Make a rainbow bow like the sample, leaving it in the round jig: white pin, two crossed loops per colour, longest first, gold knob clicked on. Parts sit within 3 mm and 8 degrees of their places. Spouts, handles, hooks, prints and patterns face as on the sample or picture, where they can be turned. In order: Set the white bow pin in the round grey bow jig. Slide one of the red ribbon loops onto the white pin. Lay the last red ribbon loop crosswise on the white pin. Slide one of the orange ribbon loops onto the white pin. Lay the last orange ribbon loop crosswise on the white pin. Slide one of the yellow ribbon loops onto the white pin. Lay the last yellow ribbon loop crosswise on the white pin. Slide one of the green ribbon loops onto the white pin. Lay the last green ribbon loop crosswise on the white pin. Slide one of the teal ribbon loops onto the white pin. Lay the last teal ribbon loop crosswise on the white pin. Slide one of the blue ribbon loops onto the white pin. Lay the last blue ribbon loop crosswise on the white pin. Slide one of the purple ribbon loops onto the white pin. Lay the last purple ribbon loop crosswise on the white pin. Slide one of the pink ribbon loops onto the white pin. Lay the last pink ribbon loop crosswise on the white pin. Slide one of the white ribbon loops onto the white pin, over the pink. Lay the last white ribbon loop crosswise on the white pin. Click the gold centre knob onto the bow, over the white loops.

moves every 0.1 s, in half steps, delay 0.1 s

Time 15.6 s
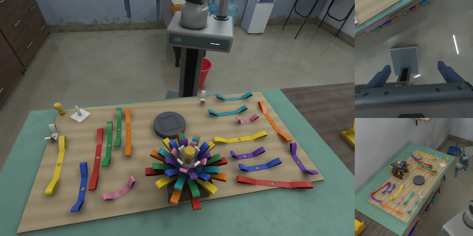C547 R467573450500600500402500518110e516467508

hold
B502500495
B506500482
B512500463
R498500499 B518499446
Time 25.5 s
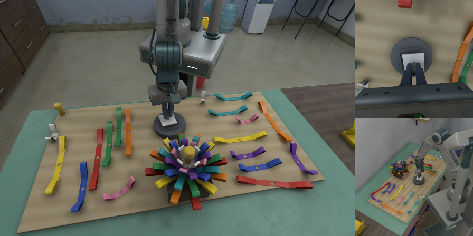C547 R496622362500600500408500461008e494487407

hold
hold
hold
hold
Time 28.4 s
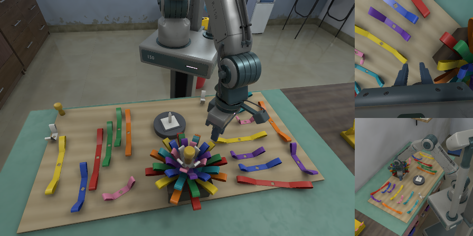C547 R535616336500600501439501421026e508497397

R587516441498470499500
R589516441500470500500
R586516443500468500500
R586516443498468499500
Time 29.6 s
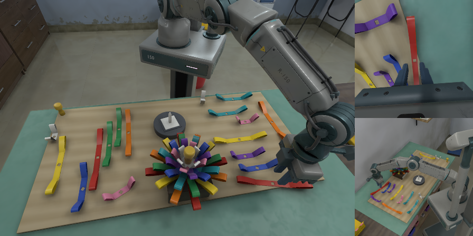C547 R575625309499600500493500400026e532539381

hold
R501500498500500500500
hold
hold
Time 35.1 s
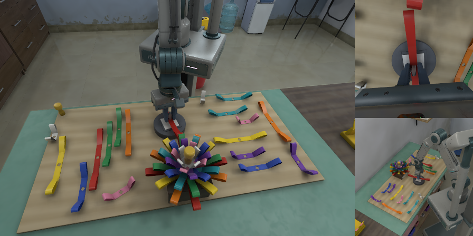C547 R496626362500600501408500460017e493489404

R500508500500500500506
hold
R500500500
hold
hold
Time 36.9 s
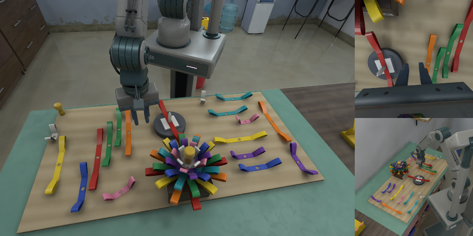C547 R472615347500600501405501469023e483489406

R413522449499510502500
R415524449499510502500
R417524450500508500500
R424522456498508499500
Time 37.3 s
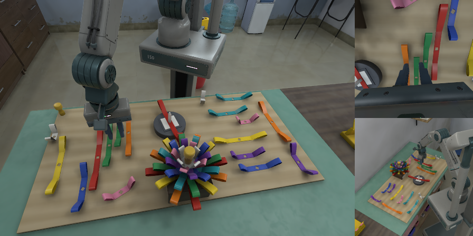C547 R454620337500600501403500475023e474499399

R433522461498508501500
R451520470499510502500
R467518479500508500500
R483510488
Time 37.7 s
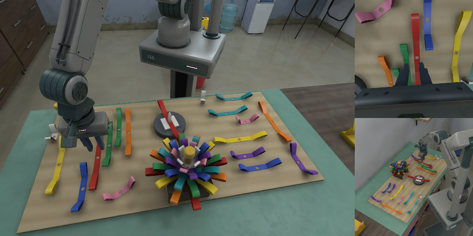C547 R440625329500600501402500482023e466511393

hold
R500500500499502502500
hold
R500500500500500500500
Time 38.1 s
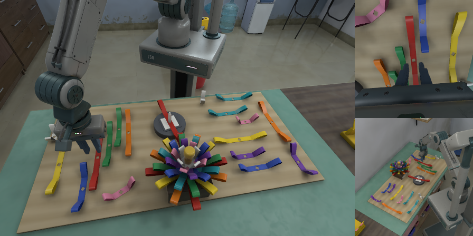C547 R439625328499600501401500483023e466512392

R500502500
R499518502
R499536502
R500544500
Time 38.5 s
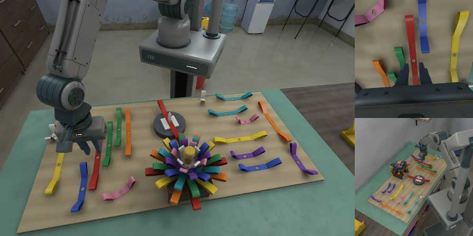C547 R439629328500600501401500483023e465514391

R500540500
R500528500
R500518500
hold
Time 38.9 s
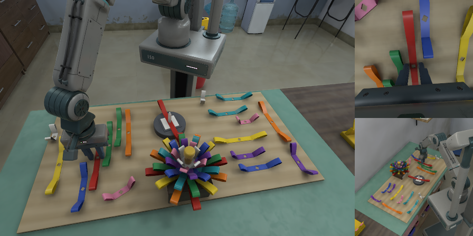C547 R439635328500600501401500483023e464517390

hold
hold
R500502500500500500490
hold
hold
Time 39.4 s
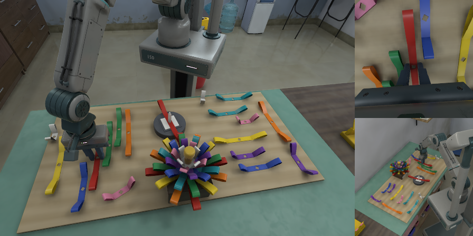C547 R439636328500600501401500483016e464518389

hold
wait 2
R500480500500502500500
R503460503500506500500
R517448512500516500500
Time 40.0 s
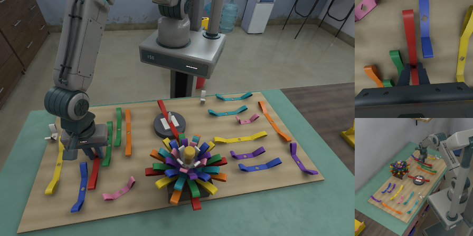C547 R439633328500600501401500484017e464517390

R533450521500528500500
R544458526500534500500
R551466530500536500500
R557474534501536498500
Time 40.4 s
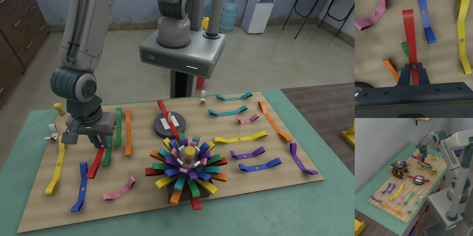C547 R447623333500600500400500504017e470507394

R557476534502536501500
R557480534502536501500
R558482535500536500500
R558484536501536498500
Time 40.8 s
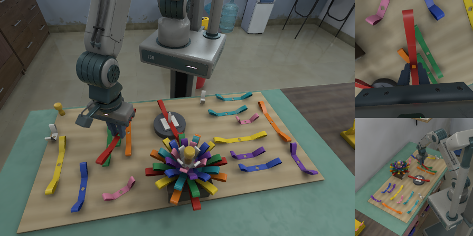C547 R460618341499600500406499534017e482496399

R558484536501534498500
R558484535500534500500
R558484535500536500500
R558484536502536501500
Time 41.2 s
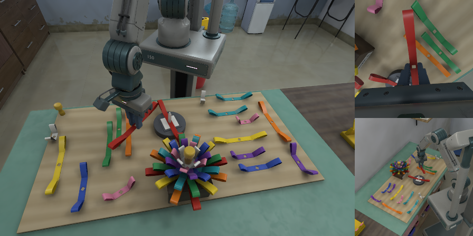C547 R473615348500600500418500557017e491490404

R558486536502536501500
R558488535500534500500
R560490535500534500500
R560494537501536498500
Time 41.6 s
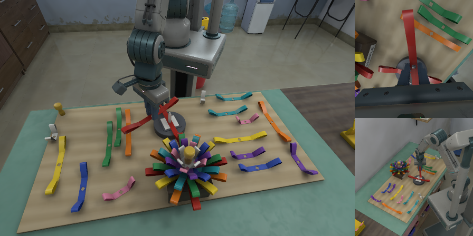C547 R485612356499600500435499576017e501485410

R557498534500536500500
R546508527500536500500
R532516520502532501500
R515514511501520498500
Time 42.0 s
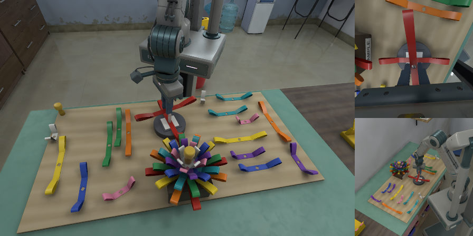C547 R495613362499600501457499590017e508483413

hold
hold
hold
R502506499
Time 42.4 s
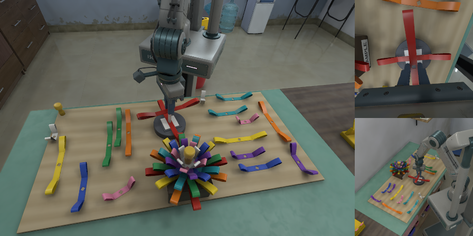C547 R496614362500600500460500592017e508483413

R502512499
R501516498
R500520500499500502500
R500530500
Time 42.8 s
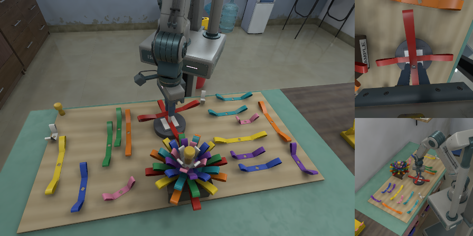C547 R496617362500600500460500592017e508485410

R500538500
R500540500
R499538502
R500528500
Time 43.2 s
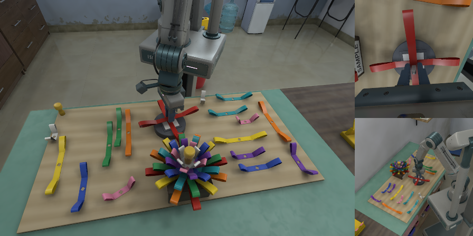C547 R496624362499600500460499592017e508489406

R500518500500500500510
R500508500500500500506
hold
hold
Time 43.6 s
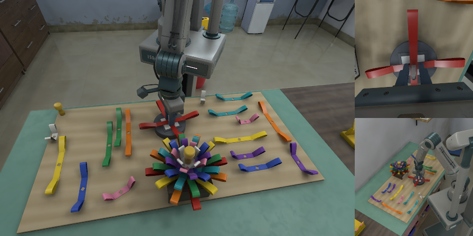C547 R496628362499600500460499592023e508491403

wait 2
R500478500
R502454501
R511434503500496500500
R528432504500488500500
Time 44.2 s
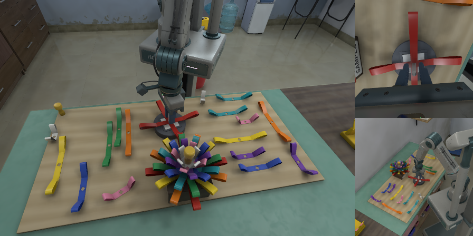C547 R497621362499600500460500592023e509486409

R559452505500478500500
R588480508502468501500
R600498509502464501500
R601504510500464500500
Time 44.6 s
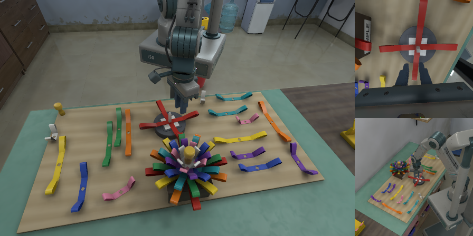C547 R508613363499600500447499585023e513483415

R600506509501466498500
R600506509501466498500
R600508509500464500500
R601508510500464500503
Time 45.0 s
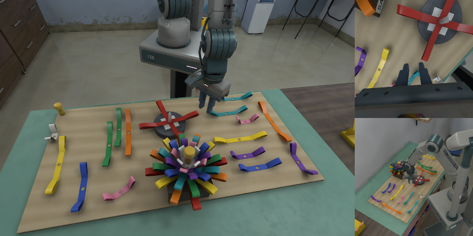C547 R529614365500600501427499568023e521484416

R601506510500464500500
R600506509500466500500
R600506509499466498500
R600508509501466498500
